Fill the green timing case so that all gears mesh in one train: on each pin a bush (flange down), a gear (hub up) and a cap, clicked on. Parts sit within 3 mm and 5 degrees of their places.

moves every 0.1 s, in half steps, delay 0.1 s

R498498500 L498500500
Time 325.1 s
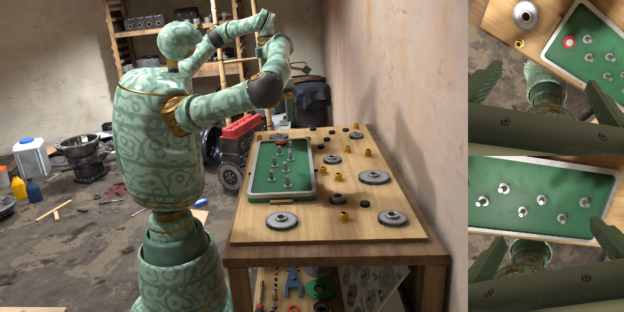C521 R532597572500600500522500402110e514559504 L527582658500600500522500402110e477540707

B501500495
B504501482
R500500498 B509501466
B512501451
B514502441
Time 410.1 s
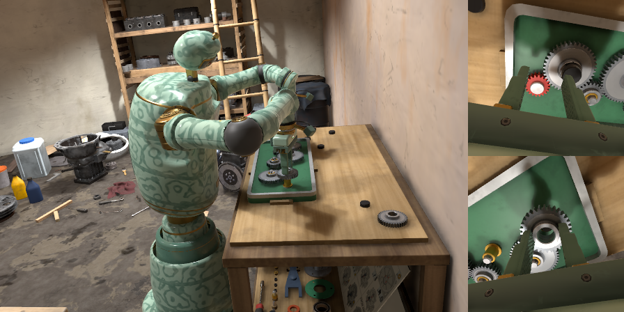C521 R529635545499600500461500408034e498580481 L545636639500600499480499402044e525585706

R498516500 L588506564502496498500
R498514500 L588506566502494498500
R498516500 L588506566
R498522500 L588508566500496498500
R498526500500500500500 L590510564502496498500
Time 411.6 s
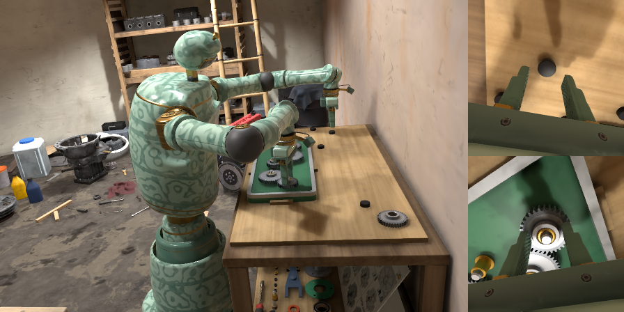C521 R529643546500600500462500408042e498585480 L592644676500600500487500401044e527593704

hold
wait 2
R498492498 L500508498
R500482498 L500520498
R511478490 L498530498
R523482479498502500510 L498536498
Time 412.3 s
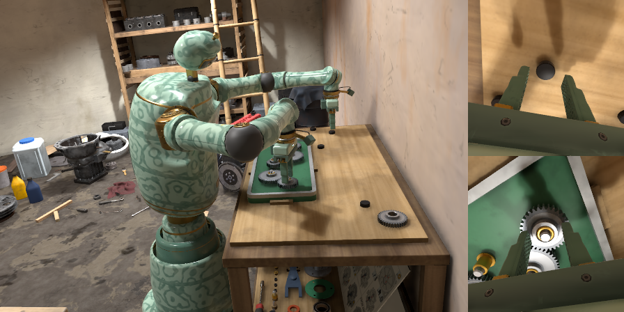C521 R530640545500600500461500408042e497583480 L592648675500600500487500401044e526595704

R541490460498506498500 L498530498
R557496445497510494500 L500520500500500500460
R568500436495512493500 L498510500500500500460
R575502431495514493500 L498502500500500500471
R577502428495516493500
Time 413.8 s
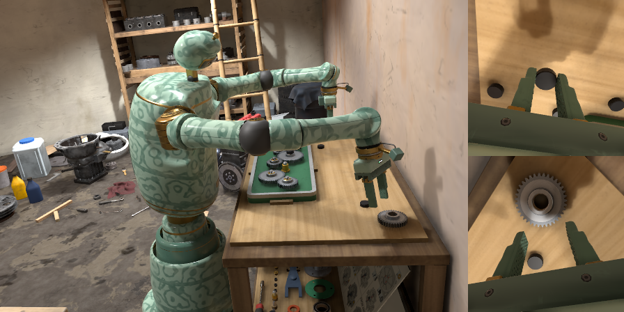C521 R586642493514598484428499430052e506584489 L589640670501600500486501401026e526592705

R527500476497504496500 L442476433498506502500
R514498488 L434484422500506500500
L430492417500506500500
L427496413498506502500
R498500502 L425500414498506502500
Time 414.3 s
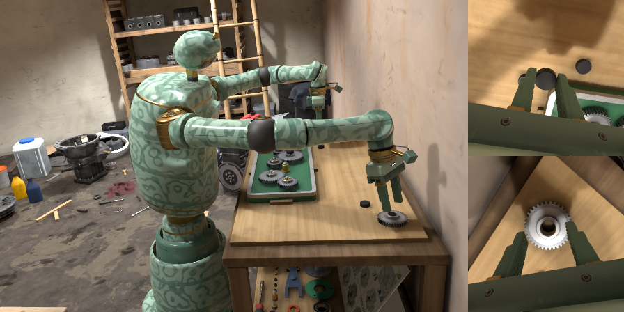C521 R591642488515597483426500432052e511585495 L571635648501600500480500402026e526587704

L427500415500506502500
L427500413500508502500
L427500413498508500500e525496452
L427500413498506500500e525496450
L427500413498506502500e526490440
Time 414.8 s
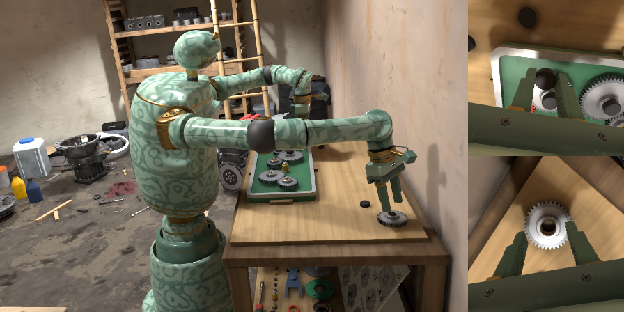C521 R591642488515597483426500432052e511585494 L553635626501600500475501403026e531585696

L427498415500508502500e526490430
L427500415500506500500e524488424
L429500415498506500500
L434498420
L440500432498504500500
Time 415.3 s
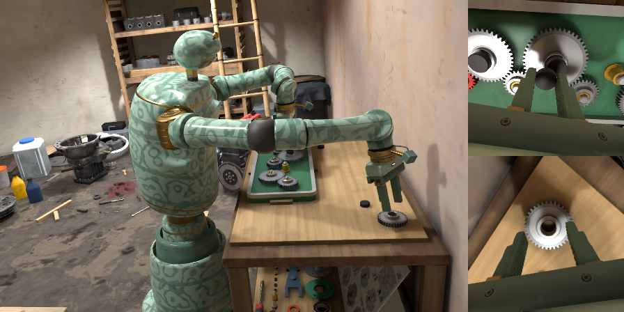C521 R591642488516597483426500432052e511585494 L534635603501600500469501405026e538581676

L456500450
L473498467
L486498486
hold
hold
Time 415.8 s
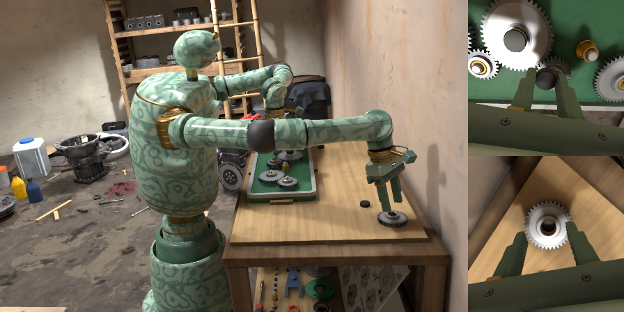C521 R591642488516597483426500432052e511585495 L526635593500600500468500405026e540578663

hold
L489500493
L478502487
L478510489e501510482
L485516494500502500500
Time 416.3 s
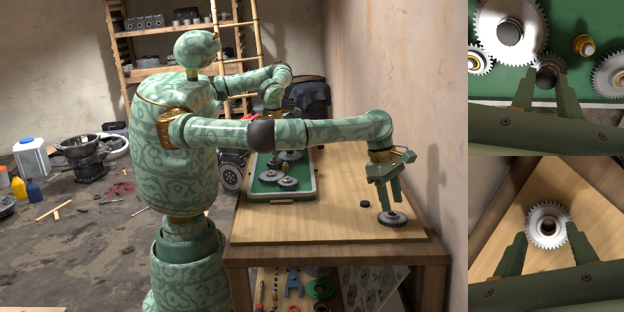C521 R591642488516597483426500432052e511585494 L523636591500600500468500405026e540578661

L493516497
L498514498
L498516500
L498520502
L500520500
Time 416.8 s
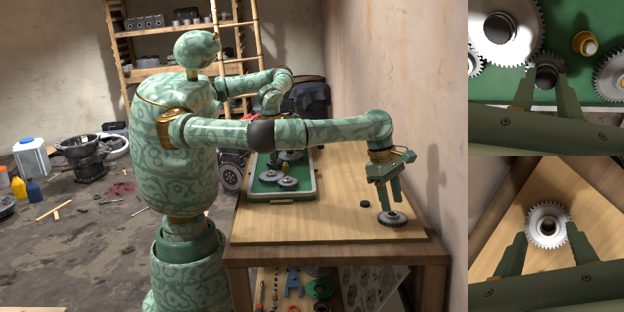C521 R591642488516597483426500432052e511585494 L522641590500600500467500406026e540582660

L500522500
L500524500
hold
L498512500
L498504500
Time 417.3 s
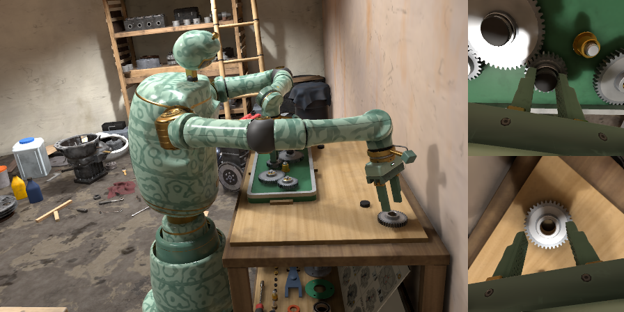C521 R591642488516597483426500432052e511585494 L522641590501600500467500406026e540583659

L498502500
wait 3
L498498500
L498496500
hold
L498494500
hold
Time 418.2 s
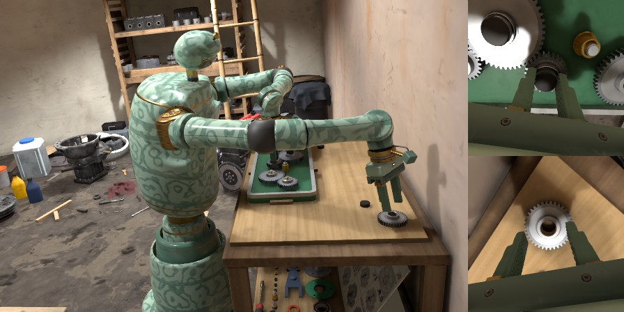C521 R591642488515597483426500432052e511585494 L522641590500600500467500406026e540583659

hold
R498512498 L498496500500500500510
R495526497 L498498500500500500508
R495532497 L500500500
R498528498
R498516500
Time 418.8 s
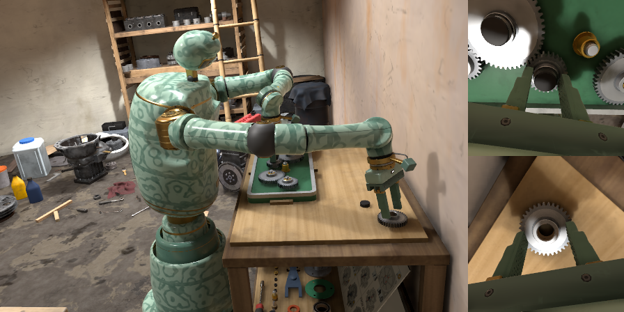C521 R591648487515597483426500432052e510588494 L522641590500600500467500406034e540582659

hold
hold
R500500502500500500460
R500500500500500500460
R500500500500500500460
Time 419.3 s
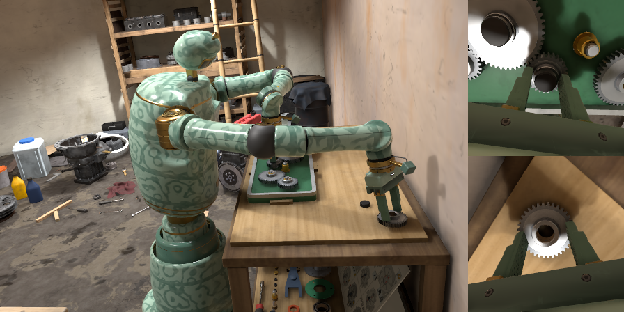C521 R591649487516597483426500432033e510589494 L522641590500600500467500406034e540583659

R498500500500500500490
R498500500500500500490 L498498500
R498500500498500500490 L498488502
L501476506
L513472522500498500500e500492528
R498498500500500500500 L527476545500496500510e497494553
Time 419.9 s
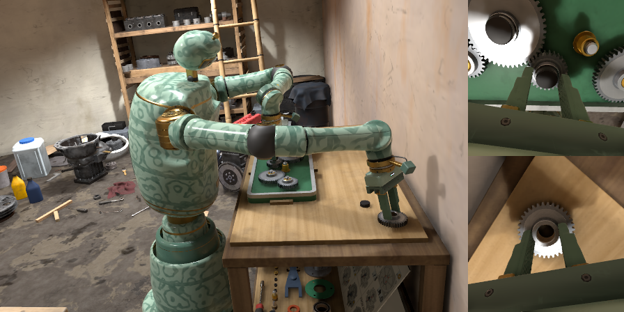C521 R591649487516597482426500432033e510589494 L522639591501600500467500406034e540580660

R498488500 L540482567500496500500e493494576
R498474500 L548488582500494500500e487500591
R500450502 L551494590500492500500e481508596
R500432502 L551496592500492500500e475510592
R500438500 L551496592502492500500e470512587
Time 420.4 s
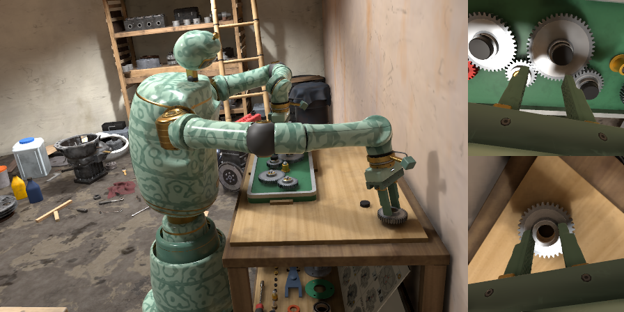C521 R591644487516597483426500432033e510586493 L533635609501600499472500404044e537581681

R498456500 L551498592502492500500
R498478500 L553500591500492500500
L555500591500492500500
L553500591502492500500
L551502590502492500500
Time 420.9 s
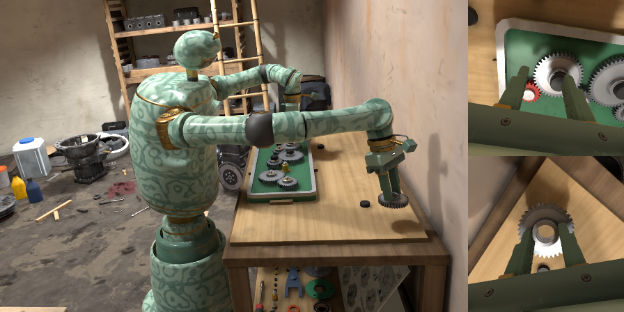C521 R591635487516597483426500432033e510581494 L549634638500600499480499402044e524585707

L551508588502494500500
L548516584502494498500
L540522569500494498500
L529528550500496500500
L518530530
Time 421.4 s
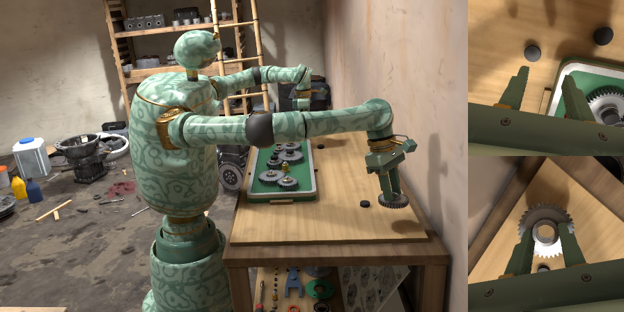C521 R591635487516597483426500432033e510581494 L561638658500600499485499401044e517588715

L508528515502498498500
L501516506
hold
hold
L496508499
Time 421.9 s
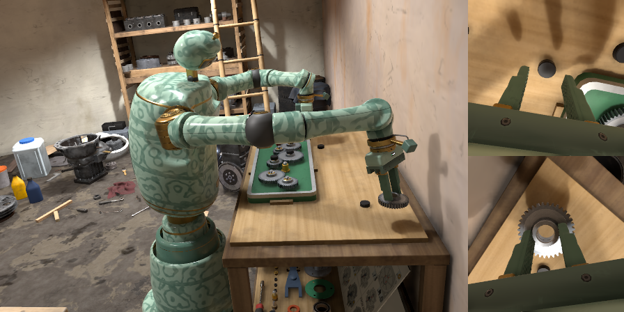C521 R591635487516597483426500432033e510581494 L564644663500600500487500401044e516591716

L496518499
L496530499
L496536499
L496530501
L498520500
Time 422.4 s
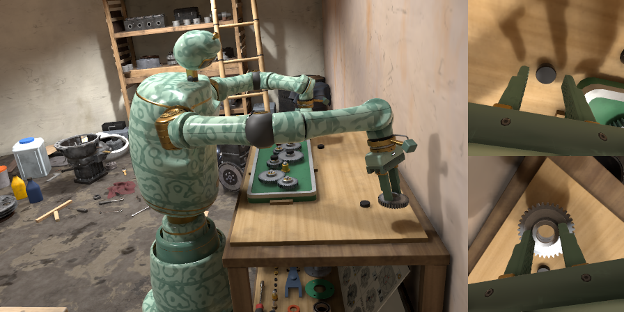C521 R591635487516597483426500432033e510581494 L563651662500600500487500401044e516595716

R498494500 L498508500
L498502500
hold
L498498500500500500460
L498498500500500500460
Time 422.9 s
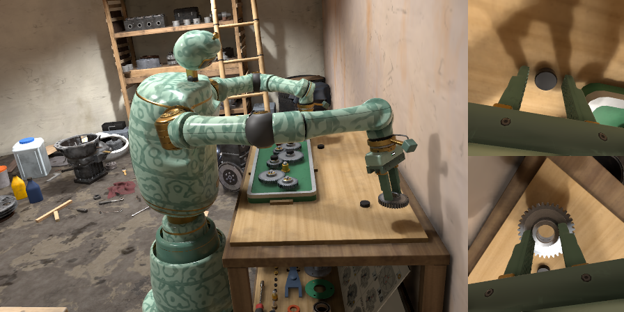C521 R591634487516597483426500432033e510581494 L563653662500600500487500401044e516595716

L498498500500500500460
L498498500500500500490
L498496500500500500490
L498486500500500500490
L498472500
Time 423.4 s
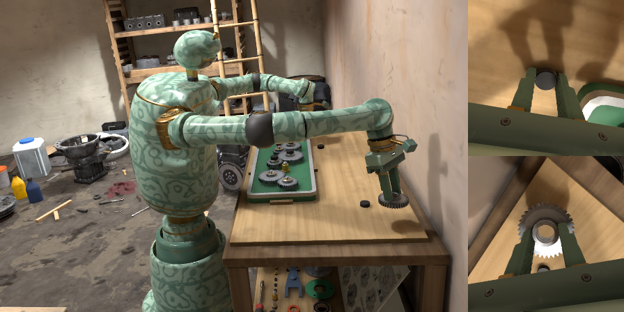C521 R591635487516597483426500432033e510581494 L563652662500600500487500401027e516595716

L495456497
L490446489
L480448477500502500500
L470456462
L462466447500504500500
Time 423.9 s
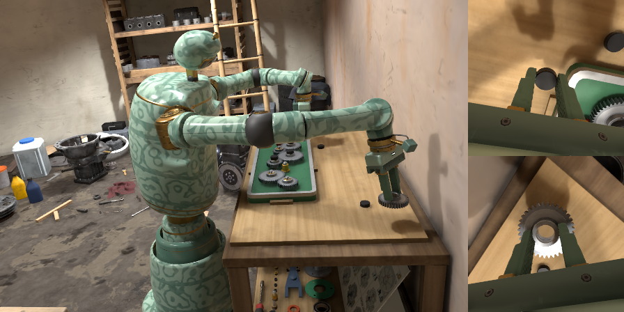C521 R591634487516597483426500432033e510581494 L559639657501600500486500401027e517589715

L453474436500506502500
L445482425500506502500
L440490420498506500500
L438496416498506500500
L438498418498506500500e538492442
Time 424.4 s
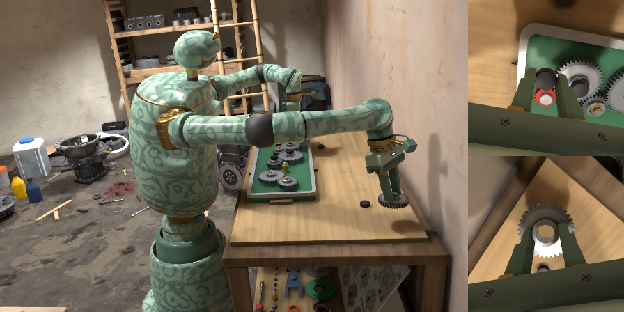C521 R591635487516597483426500432033e510581494 L546635638501600500481501402027e523584708

L443498423e536494440
L450498434500504500500
L465498450
L477498469
L488500488
